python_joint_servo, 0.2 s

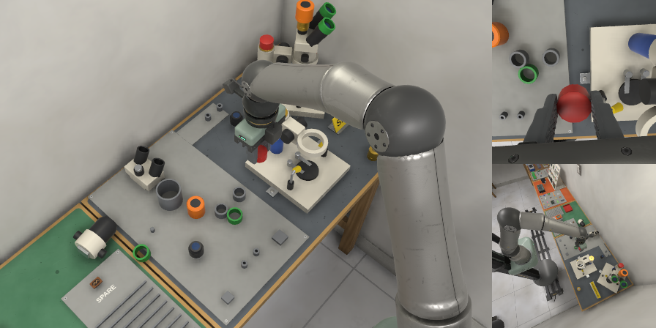R joints 27 31 11 98 -7 52 -15, 545 -167 162, 0 0 -100, 4 -100 0, 34. Torso joints 507. Base. Camera 113 361 1118, 37 -42 -83, -74 -67 1
arm.servo_j([0.465, 0.545, 0.193, 1.703, -0.124, 0.909, -0.259])
arm.gripper.move(0.034)
torso.move(0.507)
base.move(0.000, 0.000, 0.000)

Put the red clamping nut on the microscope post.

arm.servo_j([0.512, 0.597, 0.158, 1.531, -0.101, 1.021, -0.259])
arm.gripper.move(0.024)
